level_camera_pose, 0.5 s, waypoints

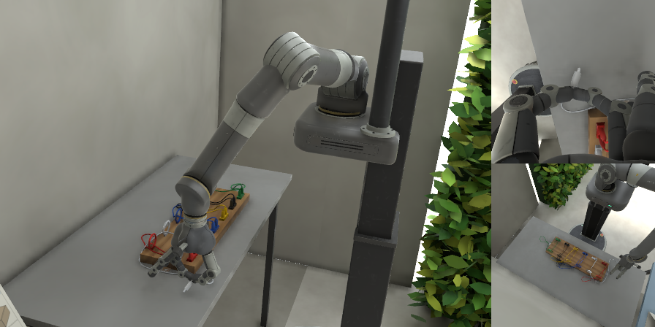R -97 808 1172, -1 100 0, -90 -1 43, 0, tips 0 -11 158, 30 112 167, 0 7 160, -30 112 167. Base. Camera 851, 2 37 93, 100 -6 0
R476702543499600500410499543000t500500500i500500500m500500500r500500500 B500500500

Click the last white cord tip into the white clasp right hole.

R476697543500600500410500543000t500524481i500489507m500463467r500486508
